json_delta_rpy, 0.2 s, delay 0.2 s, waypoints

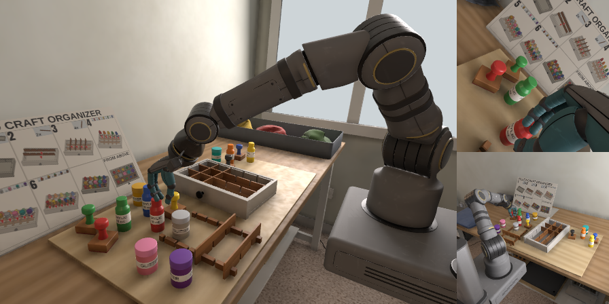R 526 274 122, -1 0 -100, 100 0 -1, 16, tips 12 25 105, 18 54 106, 4 53 106. Base. Camera 130 659 421, 48 -82 -32, -85 -52 4

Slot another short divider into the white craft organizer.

{"arm": {"position": {"x": -0.3, "y": -0.3, "z": 0.5}, "rotation": {"roll": 0.1, "pitch": -0.2, "yaw": 0.0}, "grip": 0.19, "thumb": {"thumb_x": 0.1, "thumb_y": 0.4, "thumb_z": 0.0}, "index": {"index_x": -1.0, "index_y": -1.2, "index_z": 0.3}, "middle": {"middle_x": -1.0, "middle_y": 0.5, "middle_z": 0.0}}, "base": {"forward": -41.0, "left": -24.0, "turn_left": 0.1}}
